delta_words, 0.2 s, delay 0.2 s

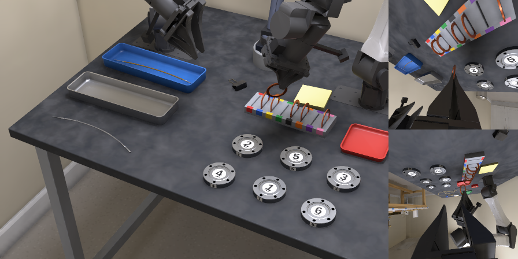R -36 777 1247, 70 58 -41, 48 5 88, 30. L 158 837 1185, -51 85 15, 10 23 -97, 1. Camera 957, -3 63 78, 100 5 0

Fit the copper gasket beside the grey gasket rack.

L right 23 tipaway 1 ccw 13 tipright 8 close 1
